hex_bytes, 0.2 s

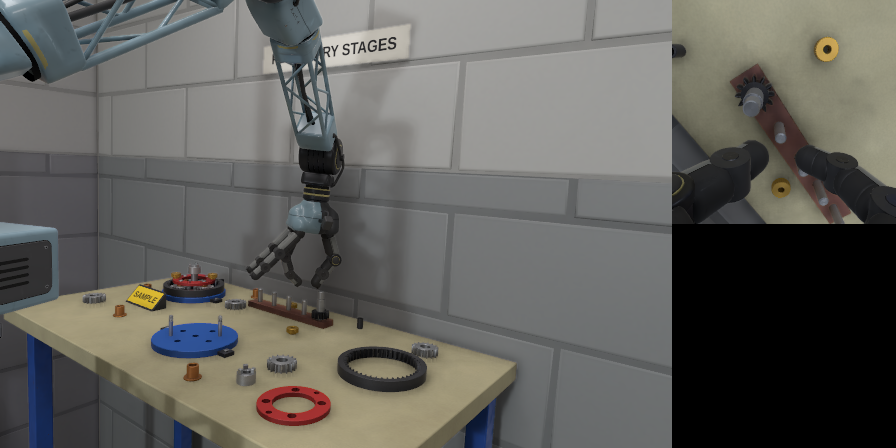R -55 249 1099, -7 100 -2, -95 -8 -31, 20, tips 0 -24 175, 30 121 161, 0 19 176, -30 121 161. Base. Camera 348, 1 11 99, 100 -5 0

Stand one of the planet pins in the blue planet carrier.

7E87F688D8107F881CECD8007F780C8007FF7F580081C81B8007FF7F5800800800
